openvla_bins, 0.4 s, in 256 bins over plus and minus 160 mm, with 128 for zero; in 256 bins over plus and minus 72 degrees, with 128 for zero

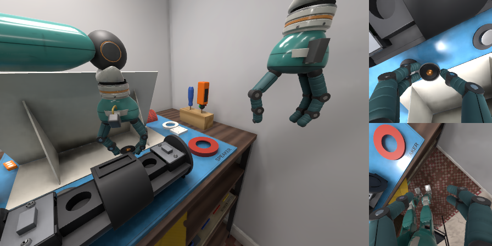R 201 -13 268, 0 93 38, 100 2 -7, 66, tips 0 -42 145, 12 41 147, -12 41 147. L -160 71 351, -3 90 43, -96 10 -27, 37, tips 0 27 145, 12 -27 146, -12 -27 147. Base. Head -9 23. Camera 1077, 0 -92 -39

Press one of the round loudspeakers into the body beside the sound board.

128 128 128 128 128 128 133 128 128 128 128 128 128 128 128 128 160 91 117 126 76 104 45 128 128 128 128 128 128 128 128 128 128 128 128 128 128
